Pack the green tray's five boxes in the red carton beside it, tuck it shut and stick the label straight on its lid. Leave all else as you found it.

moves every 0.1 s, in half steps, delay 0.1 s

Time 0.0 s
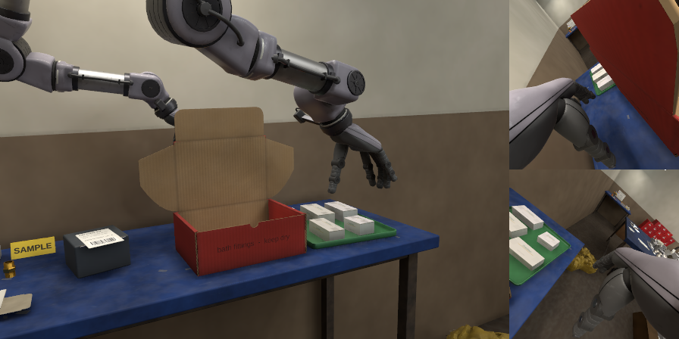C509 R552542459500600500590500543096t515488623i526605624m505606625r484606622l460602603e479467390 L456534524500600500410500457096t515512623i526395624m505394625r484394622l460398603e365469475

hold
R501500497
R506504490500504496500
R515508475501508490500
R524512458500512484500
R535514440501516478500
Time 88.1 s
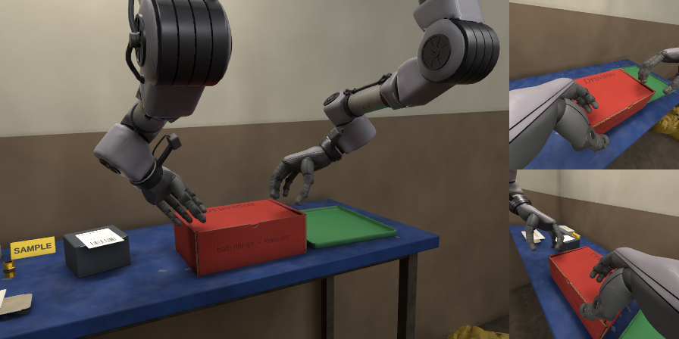C509 R517552480463588470418484555047t515515625i523577626m505578626r486585622l466575609e580481414 L468555455564576507521491403049t515486625i523423626m505423626r486417622l467430609e480481366

R486496513510484509500t500509500i499489500m500490500r501489500l502490500 L462510487486476475500t500490500i499505500m500505500r501511500
R484496514508484509500t500510500i499489500m500490500r501489500l501495500 L464510488486478475500t500496500i500505500m500505500r501510500
R485496515508484509500t500511500i499494500m500494500r501489500l501495500 L466510488484478475500t500496500r500505500
R488496513510486509500t500505500i500496500m500495500r501490500 L466510488484478475500t500496499r500503500
R488496513510486509500t500504500r501494500 L466508488486476475500t500498500
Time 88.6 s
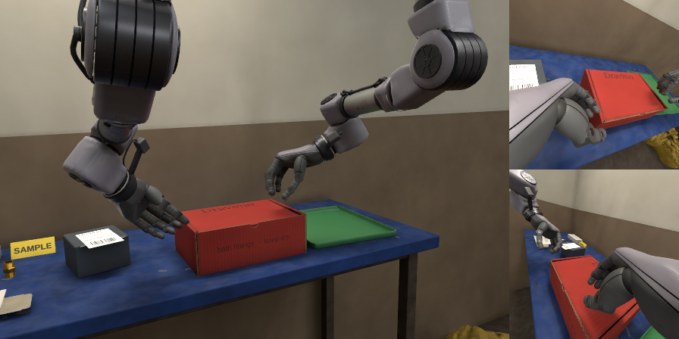C509 R513551484460587472413473540018t515530625i522563626m505563626r487567622l469563609e580483421 L459557452579560513537470412029t515476625i522433626m505432626r487431622l467431609e467481363

R486496513507484510500t500504499i500496499m500497499r500495500 L468508489486476477500t500498500
R485496515507484510500t500502500i500499500m500499500 L468510489484478477500r500501500
R487496515508486509500 L470510489484478475500
R485496515510486509500i500501500 L468510487486478475500
R486498513510484509500 L468510487486476475500
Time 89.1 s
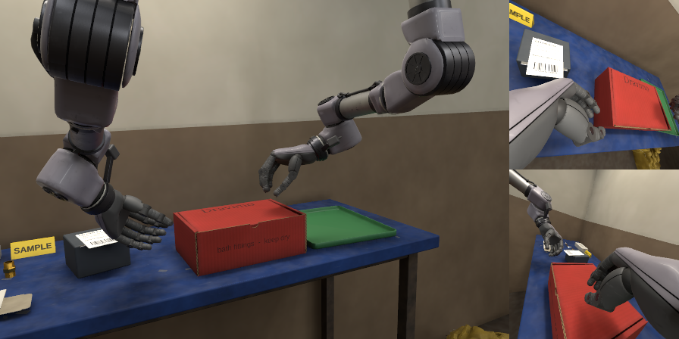C509 R508549488456586474411461523012t515533625i522561626m505561626r488561622l469562609e579485430 L449559449587542525546447428026t515474625i522433626m505433626r487433622l467431609e455480362

R486496513510484509500 L468510487484476475500
R486496513508486509500 L470508489484478475500
R486496513508486509500 L470508487484478475500
R485496515508484509500 L470508487486478475500
R488496513508484509500 L470510487486478477500
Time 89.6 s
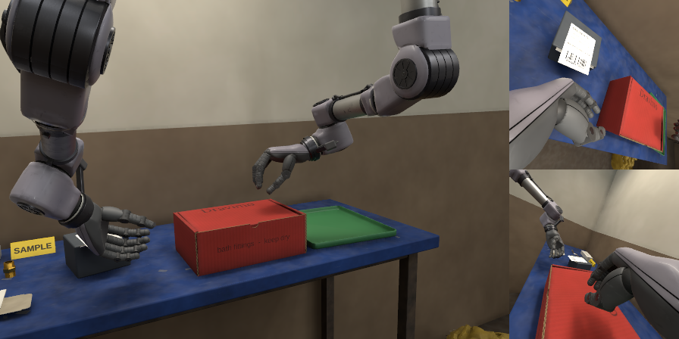C509 R504548492453584474412453506013t515533625i522561625m505561626r488561622l469562609e576487438 L441560446588525540544427447026t515474625i522433626m505433626r487433622l467431609e448479363

R487496515510486509500 L470510487484478475500
R485498515510486509500 L470508487484476475500
R486496513508484509500 L468508487484476475500
R485496515508484509500 L468510487484478475500
R485496515510484509500 L468510487486478475500
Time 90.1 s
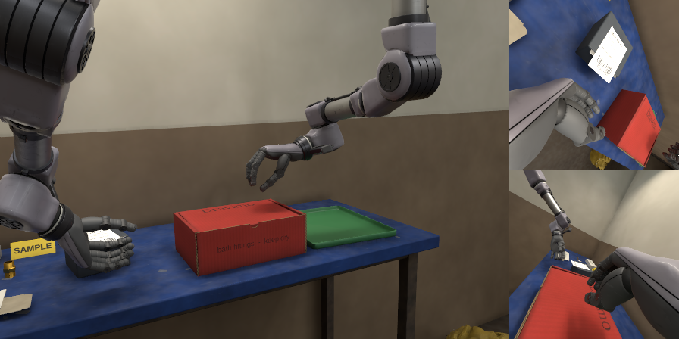C509 R501547495450583474416446491013t515533625i522561625m505561626r488561622l469562609e573487445 L433562443583512554535413466026t515474625i522433626m505433626r487433622l467431609e443478364

R485496515510486509500 L468508487486478475500
R486498513508486509500 L469508485484476475500
R485498515508486509500 L466510486484476477500
R486496513508486509500 L465510486484478477500
R488496511507488506500 L465510486484478475500
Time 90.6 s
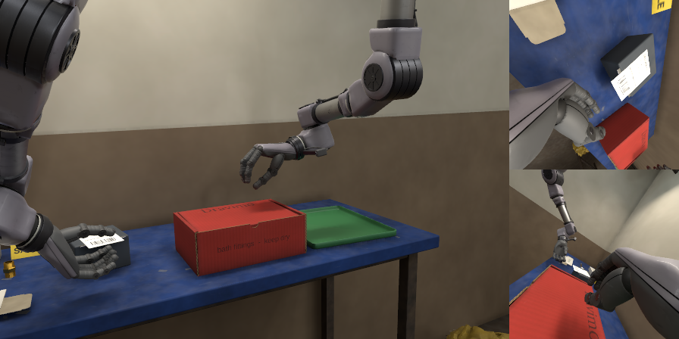C509 R497546499446580474423441475013t515533625i522561625m505561626r488561622l469562609e568487454 L424564440571503570519403486026t515474625i522433626m505433626r487433622l467431609e437477366

R491496508505490505500 L463512492486478475500
R494498507505492504500 L462520504488480478500
R494500507503496503500 L466524517488482482500
R496498505501496502500 L481526532493490490500
R499500504 L493524533
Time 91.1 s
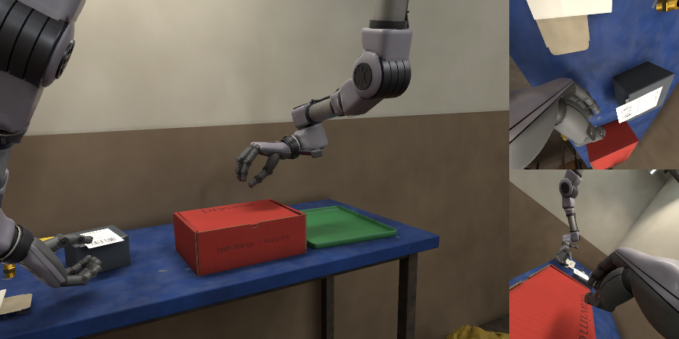C509 R495546501445579474428439467013t515533625i522561625m505561626r488561622l469562609e565486459 L414569442557499582500400499026t515474625i522433626m505433626r487433622l467431609e431477377

R499500502 L500512523
hold
R501500498500500500500
R500500500
L498500506
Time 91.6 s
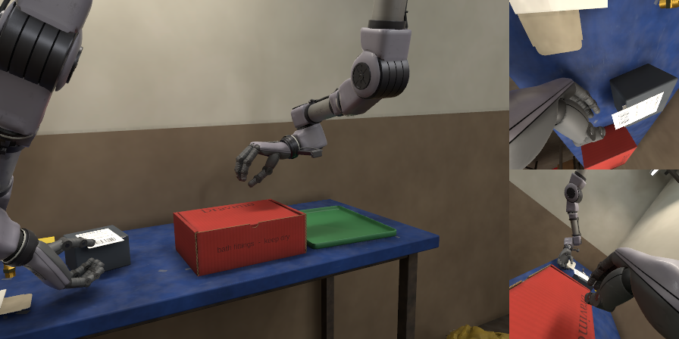C509 R494546501445579473429439466013t515533625i522561625m505561626r488561622l469562609e564486460 L413571445557499582499400500026t515474625i522433626m505433626r487433622l467431609e430478386

L497500518
L495498532
L496498536
L496500536
L497502532
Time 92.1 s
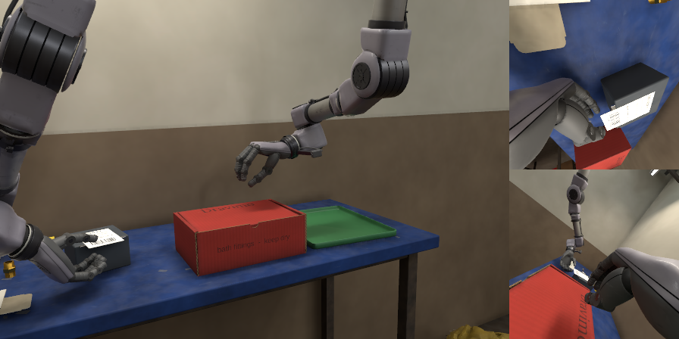C509 R494546502445579474429439466013t515533625i522561625m505561626r488561622l469562609e564486460 L413571452557499582499400500026t515474625i522433626m505433626r487433622l467431609e429479390

L496500528499500502500
L498500516
hold
L500500500
hold
